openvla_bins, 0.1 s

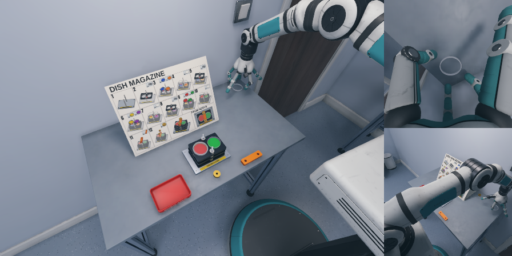R 264 -249 1020, 0 62 78, -49 -68 55, 80, tips 0 -48 146, 113 -36 129, 28 38 146, -28 39 146, -110 -35 132. Base. Camera 687, 0 -62 -78

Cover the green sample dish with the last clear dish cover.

128 132 133 128 128 128 128 128 128 128 128 128 128 128 128 128 128 128 128 128 128 128 128 128 128
